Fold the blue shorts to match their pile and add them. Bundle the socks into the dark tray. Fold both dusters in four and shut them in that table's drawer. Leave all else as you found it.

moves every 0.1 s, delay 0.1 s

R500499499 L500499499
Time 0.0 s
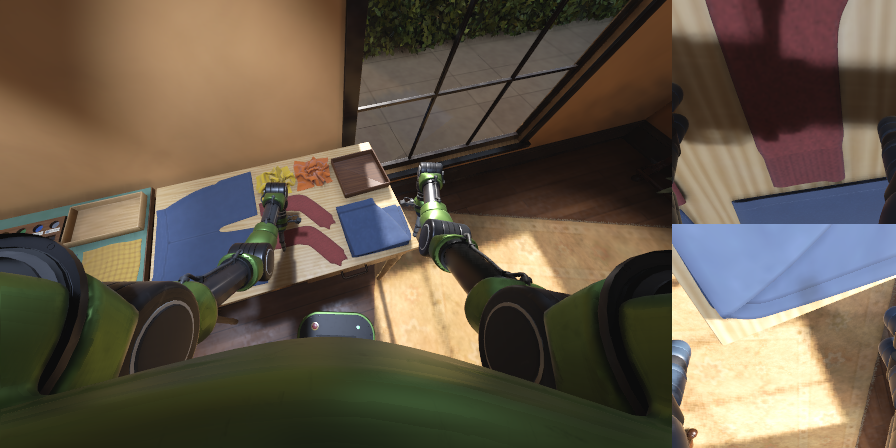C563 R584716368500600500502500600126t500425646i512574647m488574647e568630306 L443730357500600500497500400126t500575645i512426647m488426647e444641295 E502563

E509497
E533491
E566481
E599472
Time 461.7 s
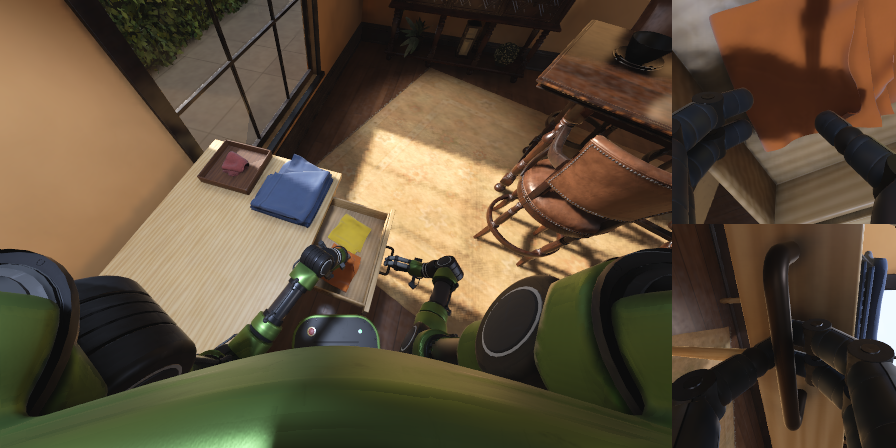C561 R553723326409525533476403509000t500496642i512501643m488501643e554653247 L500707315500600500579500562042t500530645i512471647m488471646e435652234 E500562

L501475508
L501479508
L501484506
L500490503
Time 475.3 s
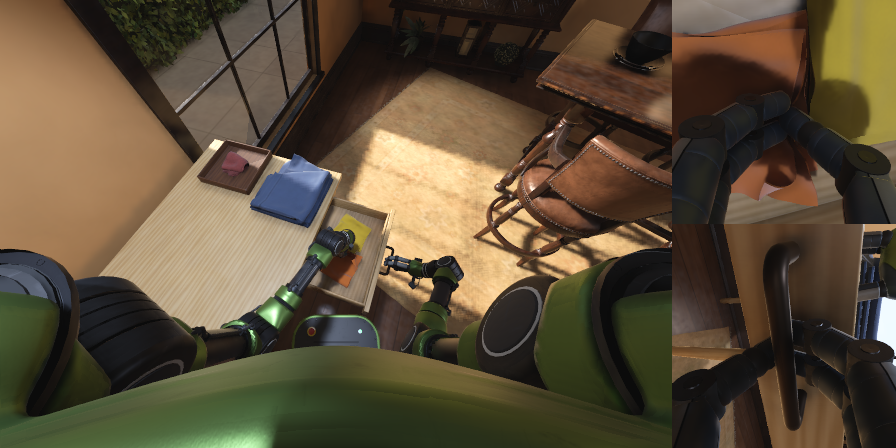C561 R553723326409525533476403509000t500496642i512501643m488501643e554653247 L508722338503600503571496570000t500505647i512495647m488496648e448653253 E500562

hold
L500501500
L500502500
L501504501
L501505502
L501505502
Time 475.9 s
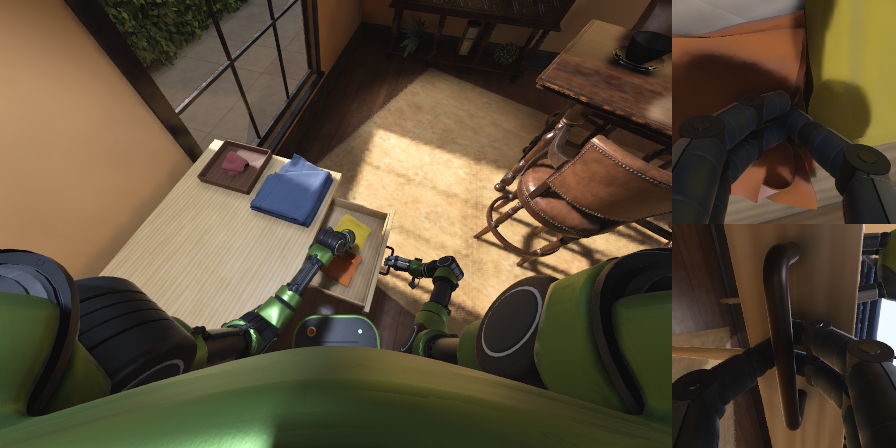C561 R553723326409525533476403509000t500496642i512501643m488501643e554653247 L509723338503600503571496570000t500505647i512495647m488496648e448653253 E500562

L501503502t500489494i500510496
Lt500495496i500504497m500504497
L500499500t500497498i500503498m500502498
L500497500t500509499i500491499m500490499
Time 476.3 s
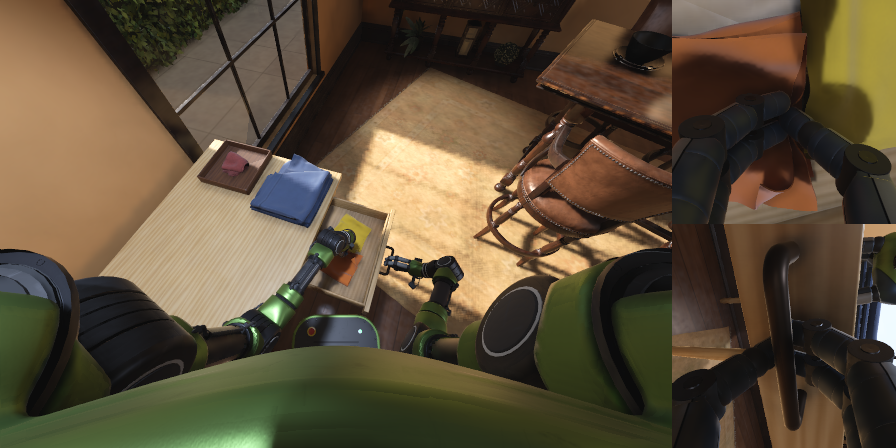C561 R553723326409525533476403509000t500496642i512501643m488501643e554653247 L509724339503600503571496570000t500506646i512495647m488496648e449653254 E500562

L500495499t500519499i500481499m500482499
Lt500525499i500475499m500475499
Lt500516500i500483500m500483500
Lt500506500i500493500m500492500
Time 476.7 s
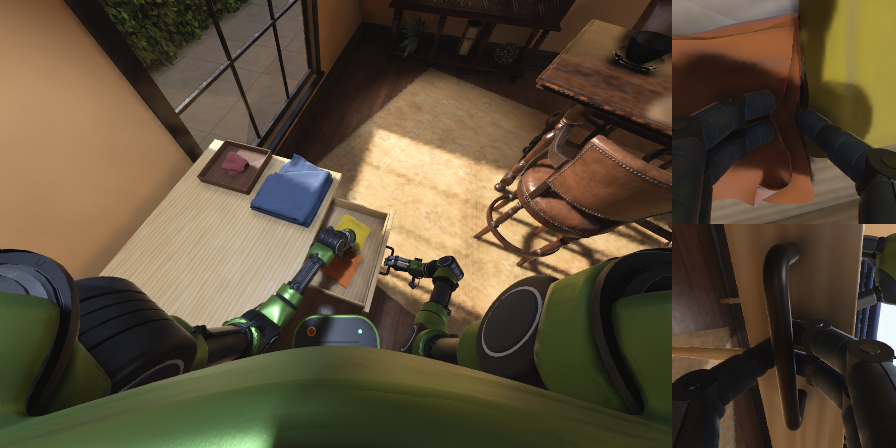C561 R553723326409525533476403509000t500496642i512501643m488501643e554653247 L509724339503600503571496570022t500521645i512481646m488482646e449653254 E500562

hold
hold
hold
L499494500t500501500i500500501
